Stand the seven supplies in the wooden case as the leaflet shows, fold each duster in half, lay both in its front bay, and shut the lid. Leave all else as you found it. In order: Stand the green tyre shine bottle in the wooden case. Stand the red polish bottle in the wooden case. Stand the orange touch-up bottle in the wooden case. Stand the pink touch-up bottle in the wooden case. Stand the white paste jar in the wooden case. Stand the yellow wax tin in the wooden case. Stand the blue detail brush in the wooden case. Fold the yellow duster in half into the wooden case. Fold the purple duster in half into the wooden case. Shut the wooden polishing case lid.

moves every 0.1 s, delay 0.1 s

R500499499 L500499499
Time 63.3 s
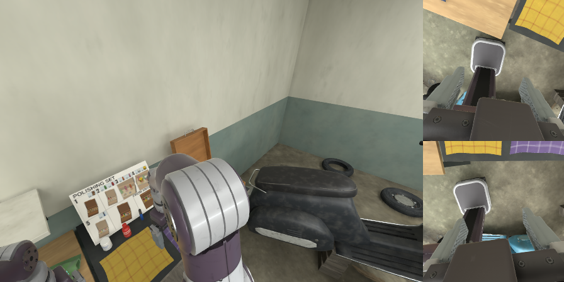C529 R468634334499600500553500585094e499540283 L417636283500600501553499585094e440545227 E442529

B501498499
B503494495
B506487489
B509481484
B512474479
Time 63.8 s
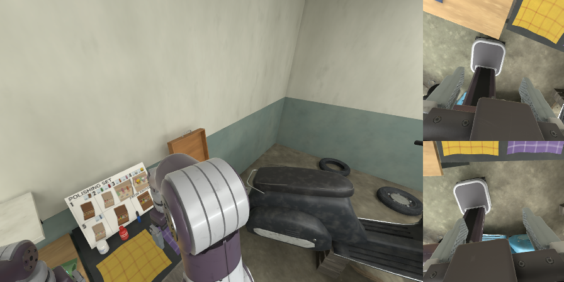C529 R468633334500600501553500585094e499540285 L417636284500600501553499585094e440545228 E442529

B515468473
L501500502 B518462468
B520456464
B522450460
B524446456
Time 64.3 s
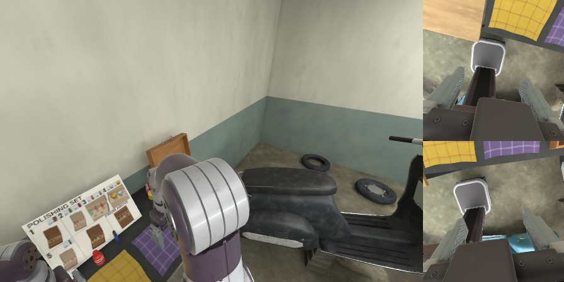C529 R468634334500600501553500585094e498540281 L417636283500600501553499585094e440545224 E442529

B526443452
B527439449
B528435447
B529433446
B530432444
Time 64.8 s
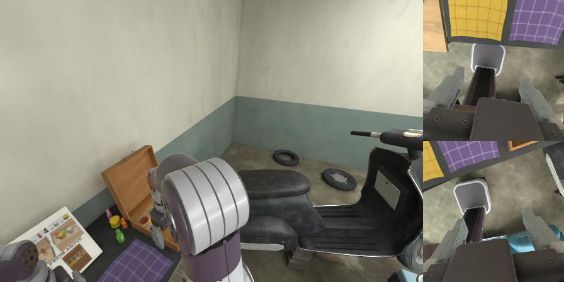C529 R469634334500600500553500585094e498540280 L418636283500600501553499585094e440545223 E442529

B530431443
B530430443
B530430443
B530431444
B529434445
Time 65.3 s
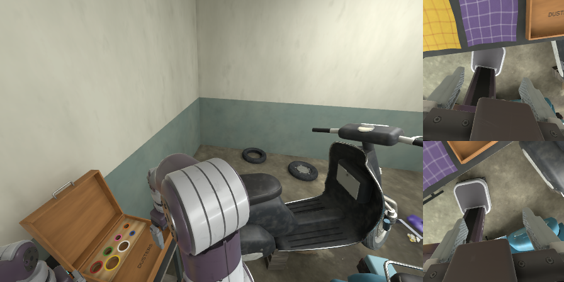C529 R469634334499600500553500585094e498540279 L418636283500600500553500585094e440545222 E442529

B528436447
B527439450
B526442453
B524447456
B522452460
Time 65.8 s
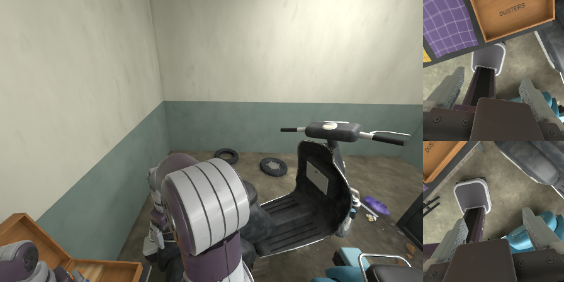C529 R468634333499600500553500585094e498540279 L417636283500600500553500585094e440545222 E442529

B520457464
B517462469
B515468474
B512474479
B509481484
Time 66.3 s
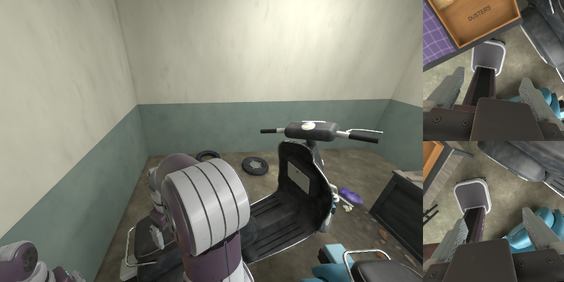C529 R468634333499600500553500585094e498540280 L417636282500600500553500585094e440545224 E442529

B506487489
hold
hold
hold
hold
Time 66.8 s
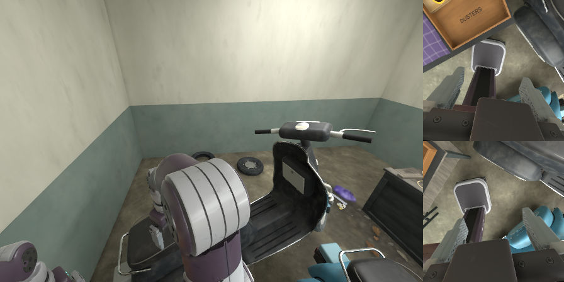C529 R468634333499600500553500585094e499540283 L417636283500600501553500585094e440545227 E442529

hold
hold
hold
hold
hold
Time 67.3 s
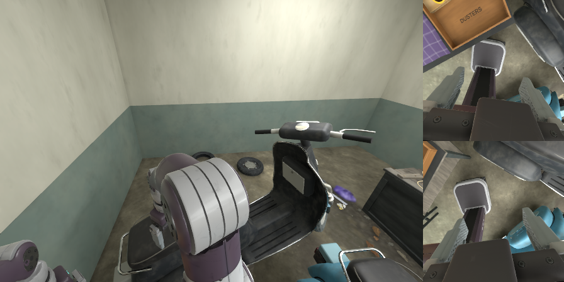C529 R468634334499600500553500585094e499540283 L417636283500600500553500585094e440545227 E442529

R500500498 L500500498
R500505499e500506500 L500505499e500506500
R500513499e500514500 L500513499e500514500
R500521499e500521500 L500521499e500521501
R500526499e499523502 L500526499e499523502
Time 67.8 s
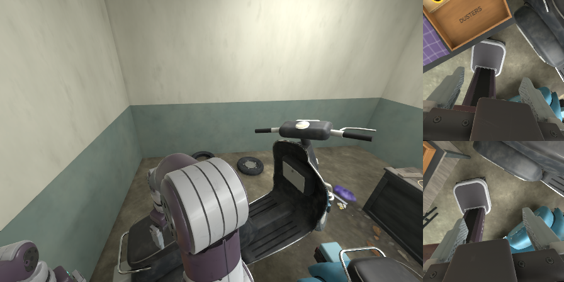C529 R468634334499600500553500585094e499539283 L417637283500600500553500585094e440544227 E442529

R500525499e499522502 L500526499e499523502
R500522499e500521501 L500522499e500522501
R500520499e500521500 L500520499e500521500
R501520499e500521500 L501520499e500521500
R501520499e500521500 L501520499e500521500
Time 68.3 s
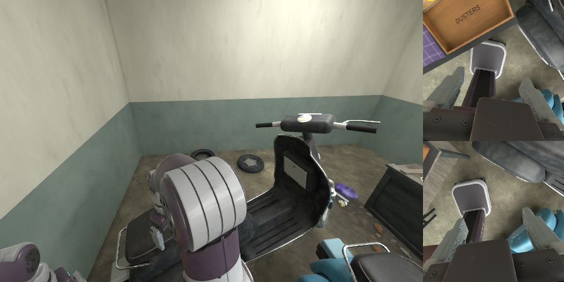C529 R468636334499600500553500585094e498540284 L417638283500600500553500585094e440544228 E442529

R500519499e500521499 L500519499e500521499
R500517499e501521498 L500518499e500521499
R500512499e502519497 L500512499e501518497
hold
hold
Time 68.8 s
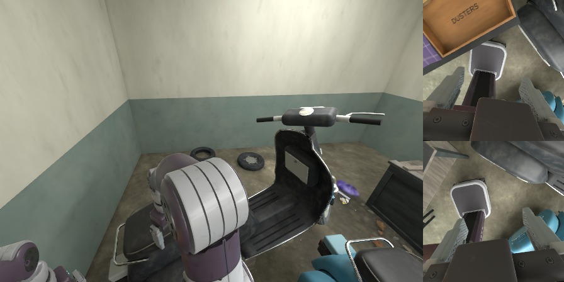C529 R468633334499600500553500585094e499540283 L417636283500600500553500585094e440545227 E442529

hold
hold
L500501499
E503501
E519506
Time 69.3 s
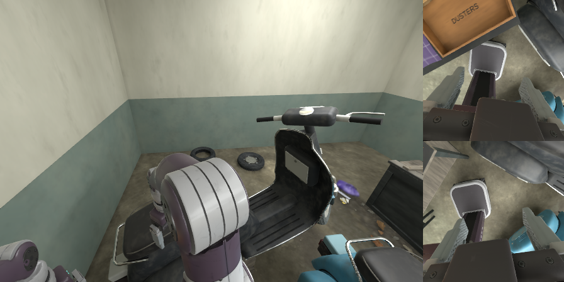C529 R468634334499600500553500585094e499540283 L417636283500600500553500585094e440545227 E442529

E545514
E578524
E610534
E636542
E653547
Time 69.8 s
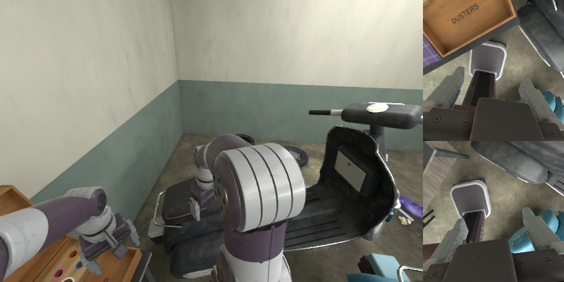C535 R506631339500600500578500563094e518538282 L441634308500600500577500563094e444542248 E461535

E660549
E656548
E642544
E619537
E588528
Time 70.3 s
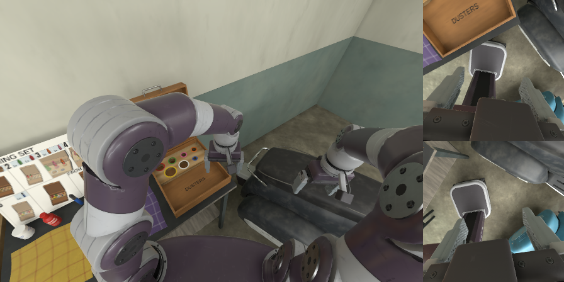C550 R591625299500600501598500482094e555532252 L525628328500600500598500482094e481536286 E510550

E553517
hold
hold
hold
hold
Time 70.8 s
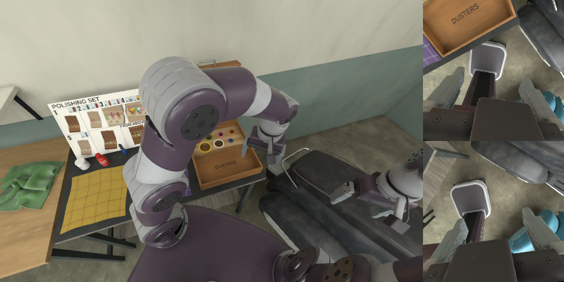C554 R603624283500600501593500464094e559530243 L543626323500600500594500465094e492535290 E521554

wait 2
L487505507500500500468
L474511516
L464515523501499499500
R498499500 L458518527502498499500
L455520529502496499500
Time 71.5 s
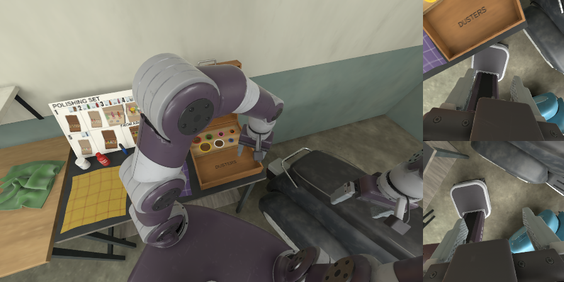C554 R603624282500600501593500464094e559530243 L532631330501600500594499465062e488535293 E521554

L454520529502494500500
L454520529503492501500
L455520530503491501500
L455520530504490501500
L455520530504490501500
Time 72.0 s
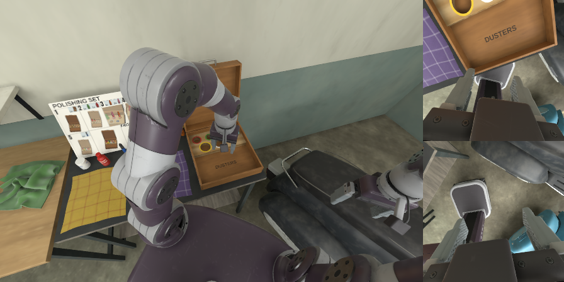C554 R603624282500600501593500464094e559530243 L512641344502600503597499476062e484536300 E521554

L454520530505489501500
L454520530505489501500
L454520531505489501500
L454520531504490501500
L454520531504490501500
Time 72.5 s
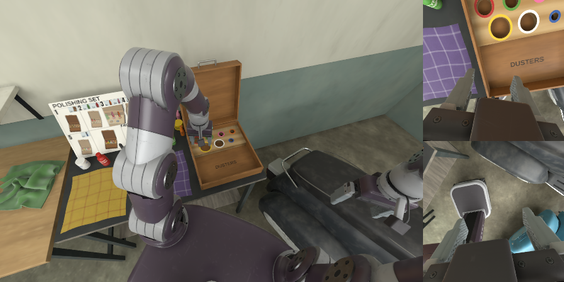C554 R603624282500600501593500464094e559530243 L489652360500600510600500494062e477541312 E521554

L455519530505490500500
L455520530504491500500
L454520530504492501500
L455520530503493501500
L457519528503495501500
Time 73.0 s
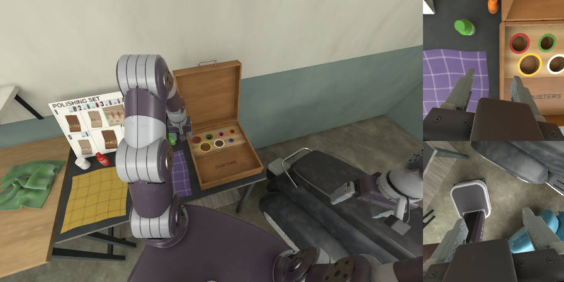C554 R603624282500600501593500464094e559530242 L466663376499599515599499511062e467550326 E521554

L463516524502497501500
L471512518
L483506510
hold
hold
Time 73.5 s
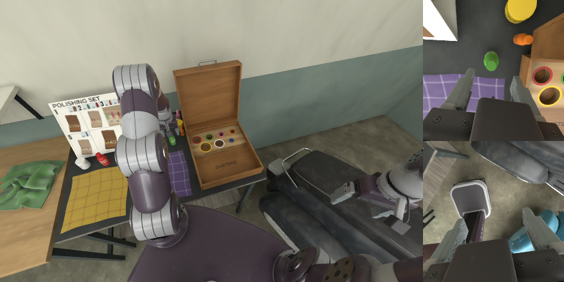C554 R603624282500600501593500464094e559530242 L449671387498599516599499516062e458560334 E521554

hold
hold
hold
L500498499
hold
hold
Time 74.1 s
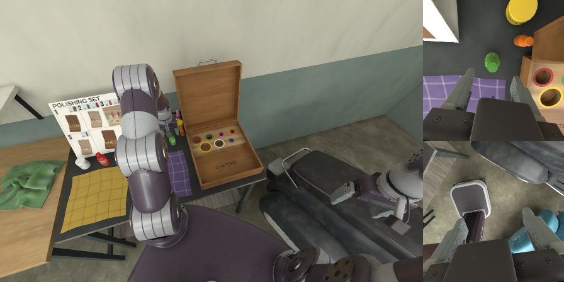C554 R603624282500600500593500464094e559530242 L449670387497599517599500516062e458560334 E521554

hold
L498509503
L497520507
L496530508
L497532507
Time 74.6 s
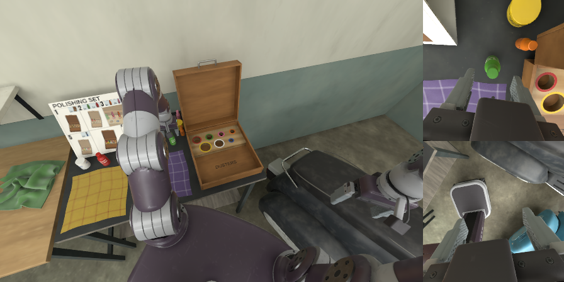C554 R603624282500600501593500464094e559530243 L448676389497599517599500516062e457563336 E521554

L498528505
L500521503
L500511500
hold
L500499499
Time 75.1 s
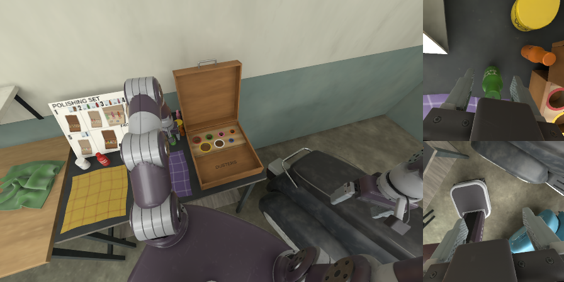C554 R603624282500600501593500464094e559530242 L448687391497599517599500516062e456573342 E521554

L500499499500500500463
hold
hold
hold
L501497498
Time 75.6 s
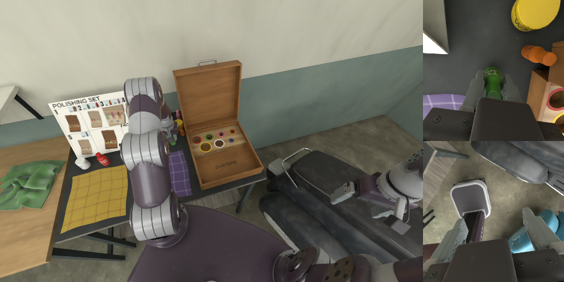C554 R603624282500600500593500464094e559530242 L447687391497599517599500516031e456573342 E521554

L502487495
L503474492
L507461487
L512455483500501500500
L522457480500503500500
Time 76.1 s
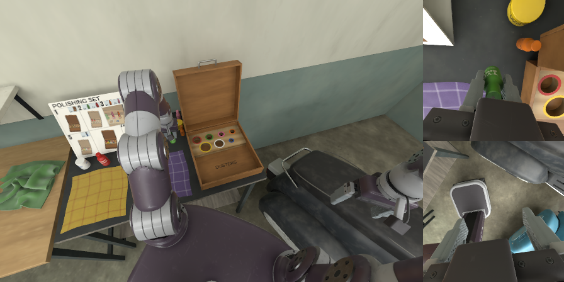C554 R603624282500600500593500464094e559530242 L450676387497598518599500516031e457565337 E521554

L532466480499505500500
L544482484499507500500
L551495489499509500500
L554503497500509499500
L555505506500509499500
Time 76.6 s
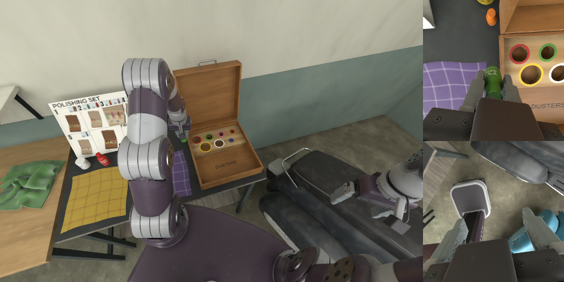C554 R603624282500600500593500464094e559530243 L469665380498598517600501504031e468553328 E521554

L553505515500508499500
L550505522500507499500
L543506529500506499500
L536508531501504499500
L524513524
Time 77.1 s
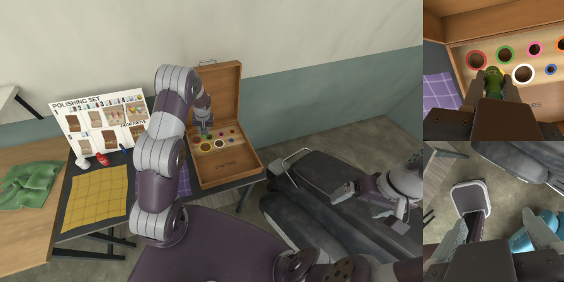C554 R602624282500600501593500464094e559530242 L494668390501599516600501492031e481560333 E521554

L514515514
L506510506
hold
hold
hold
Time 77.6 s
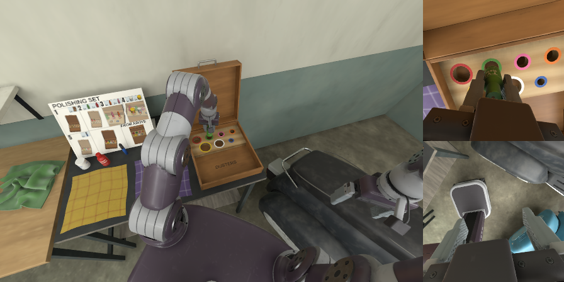C554 R602624282500600501593500464094e559530242 L500673396502598518600500491031e485567338 E521554

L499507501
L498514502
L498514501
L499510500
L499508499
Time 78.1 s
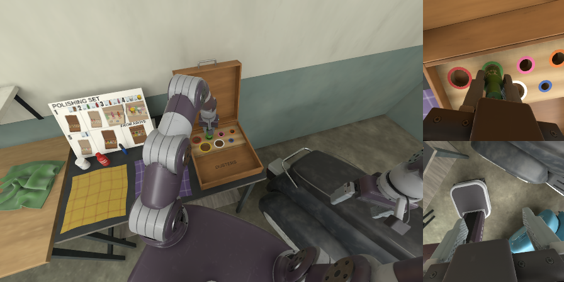C554 R603624282500600500593500464094e559530242 L499679396502598517600500492031e486571340 E521554

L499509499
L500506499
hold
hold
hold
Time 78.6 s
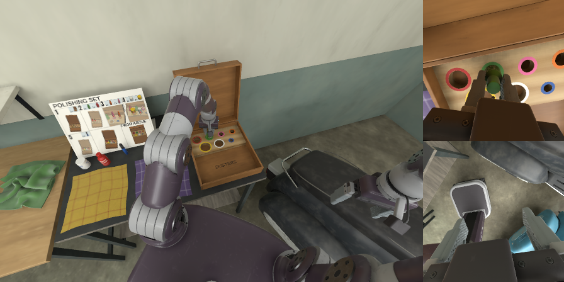C554 R603624283500600501593500464094e559530243 L499680397502598518600500492027e486573342 E521554

L499502500500500500513
L499499500
L500489500
L499476499
L492468495
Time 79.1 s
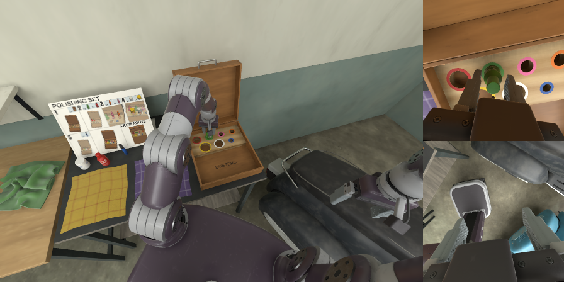C554 R602624282500600500593500464094e559530242 L499676396502598518600500492040e485570339 E521554

L482467492500500500505
L467471489500498500500
L454478486499496500519
L447486483499493500500
L445491482499491500504
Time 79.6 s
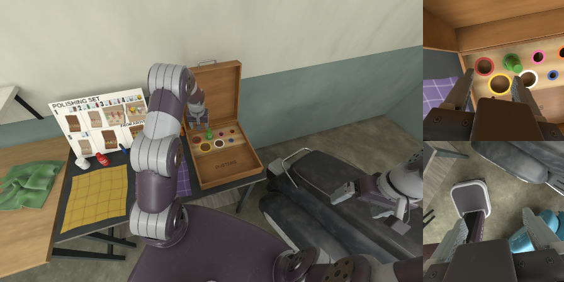C554 R602624282500600501593500464094e559530242 L484664392501598518600499495064e478559333 E521554

L444495481500489501500
L444498481500487501500
L444499482499486501500
L444499482499485501500
L443499481500484501500
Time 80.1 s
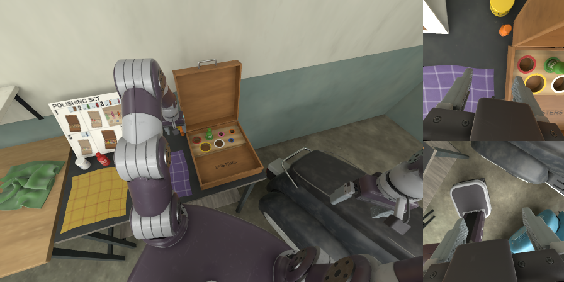C554 R603624282500600501593500464094e559530242 L456662383498598517599499516068e463553328 E521554

L443500480500484501500
L443500481499484500500
L444499482499484500500
L444499482500484501500
L444499481500484501500
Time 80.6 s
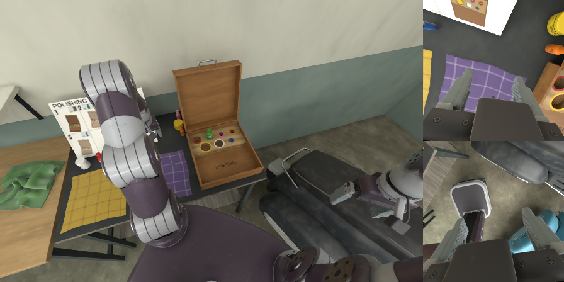C554 R603624282500600501593500464094e559530242 L427662374494599516590499543068e449553324 E521554

L444499481500484501500
L444499481500484501500
L444500481499485501500
L444500481499486501500
L444502481500487501500
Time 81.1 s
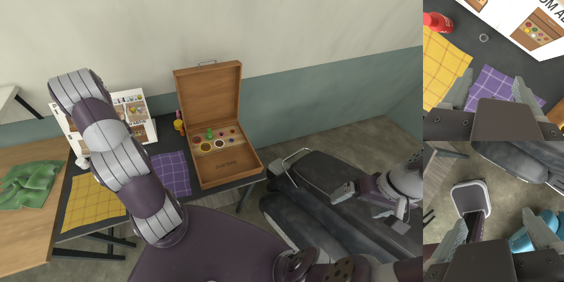C554 R603624282500600501593500464094e559530243 L398663365490599513575499566068e435555320 E521554

L444504481500488501500
L446508482500490501500
L450512483500492501500
L462517487
L475520491
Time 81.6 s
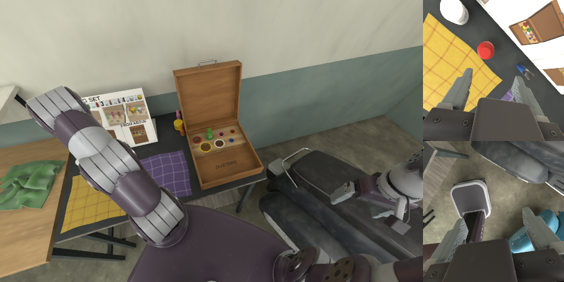C554 R603623282500600501593500464094e559530243 L371667357488599511563499578068e420564316 E521554

L489514495
L497506498
hold
hold
hold
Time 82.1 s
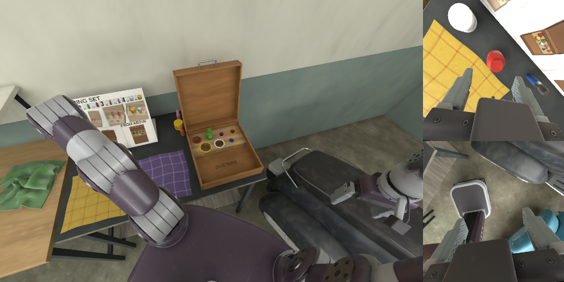C554 R603624282500600501593500464094e559530243 L367672355487598511563500578068e415569316 E521554

hold
L496507505
L492515510
L492525509
L493529506500500501500
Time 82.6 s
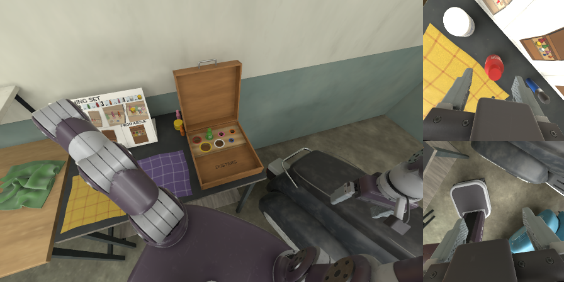C554 R603624282500600501593500464094e559530243 L364676358487599511563500578068e413573318 E521554

L496527503
L498520502
L499510501
L500503500
hold
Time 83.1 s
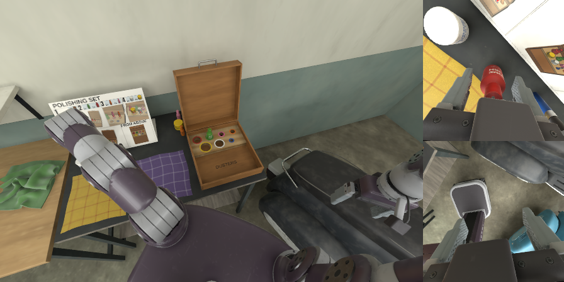C554 R603624282500600501593500464094e559530243 L363687360486598511563500578068e410584321 E521554

L501499499500500500463
hold
hold
hold
L501497498
L505489493
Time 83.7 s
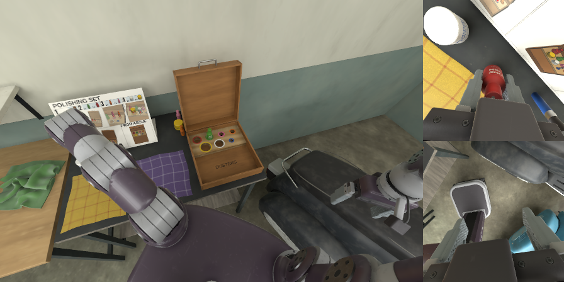C554 R603624282500600501593500464094e559530243 L363687360487599511563500578037e410584321 E521554

L512480487
Re500501500 L527474485e513462493
L540474486500501500500
L550480492499504500500
L554487497499506499500
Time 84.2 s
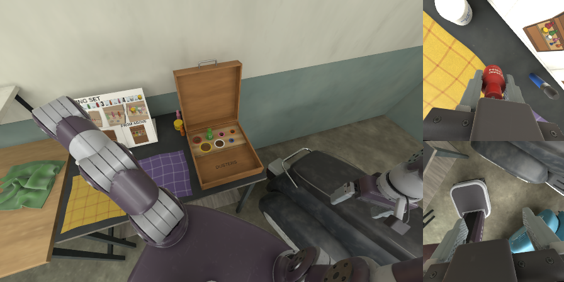C554 R603624282500600500593500464094e559531243 L375678354485598512564500577037e419566318 E521554

L557492502499508498500
L557494505499509498500
L557494508499510498500
L557494510499511498500
L557494511498511498500
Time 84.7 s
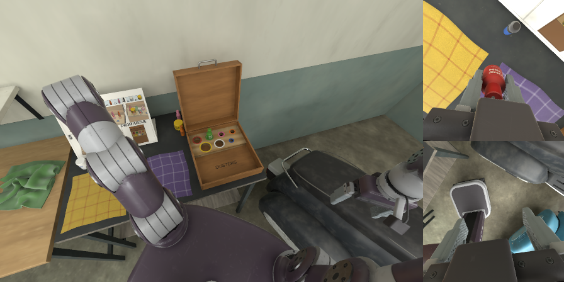C554 R603624282501600500593500464094e559531242 L400674356488599512573501568037e431558320 E521554

L556494513499511499500
L555494515499511499500
L555494516499512499500
L554494518500512499500
L554494519501512499500
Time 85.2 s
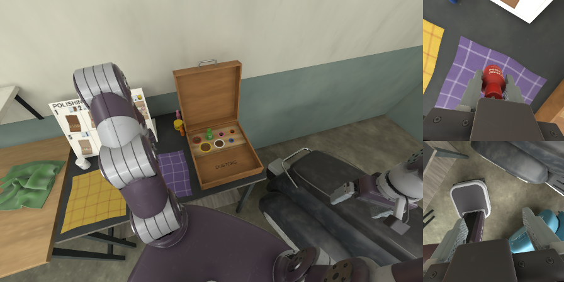C554 R603624282500600500593500464094e559531242 L428671363491599512585502552037e447554324 E521554

L553494522502511499500
L552494524502511500500
L551494525502511500500
L550494527502510499500
L550495529501509499500
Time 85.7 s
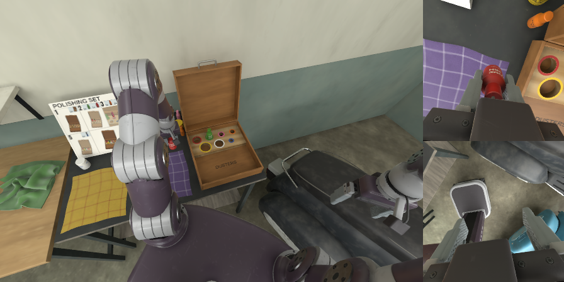C554 R603624282500600500593500464094e559531242 L455669374493599515594502534037e463553328 E521554

L548498529500508499500
L545504529501506499500
L539512525501504499500
L527518517
L514520508
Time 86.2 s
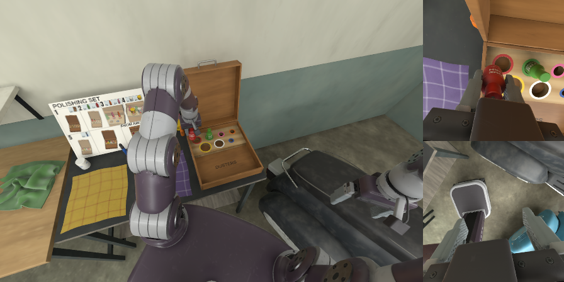C554 R603624282500600501593500464094e559531242 L478670389495599516597501523037e475560334 E521554

L505513503
hold
L500499499500501500500
hold
hold
